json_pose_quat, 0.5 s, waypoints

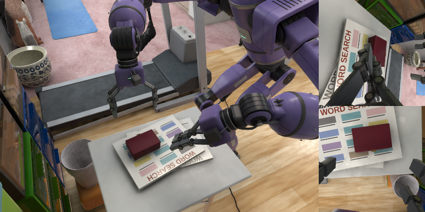R 664 166 865, 3 30 -95, 97 -26 -5, 128. L 594 346 866, 67 -38 -64, 35 -60 72, 0. Camera 825 705 1438, -30 -64 -70, -91 42 1
{"right": {"position": [0.664, 0.166, 0.865], "rotation": [0.110, -0.786, -0.600, -0.103], "gripper": 0.128}, "left": {"position": [0.594, 0.346, 0.866], "rotation": [0.325, 0.851, 0.311, 0.272], "gripper": 0.000}}

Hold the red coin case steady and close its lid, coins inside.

{"done": true}
